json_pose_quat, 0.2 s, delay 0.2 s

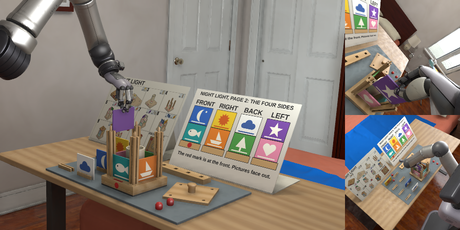R 435 -254 243, -1 -6 -100, -20 -98 6, 0, tips 12 32 104, 20 44 106, 5 45 105, -8 36 48. Base. Camera -740 -1174 526, 83 52 -20, 54 -84 4
{"arm": {"position": [0.435, -0.254, 0.243], "rotation": [0.031, 0.994, -0.100, 0.000], "gripper": 0.000, "thumb": [0.012, 0.032, 0.104], "index": [0.020, 0.044, 0.106], "middle": [0.005, 0.045, 0.105], "ring": [-0.008, 0.036, 0.048]}, "base": [0.000, 0.000, 0.000]}

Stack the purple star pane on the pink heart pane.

{"arm": {"position": [0.439, -0.254, 0.238], "rotation": [0.029, 0.995, -0.100, -0.003], "thumb": [0.013, 0.038, 0.102], "index": [0.019, 0.040, 0.103], "middle": [0.004, 0.041, 0.102]}}
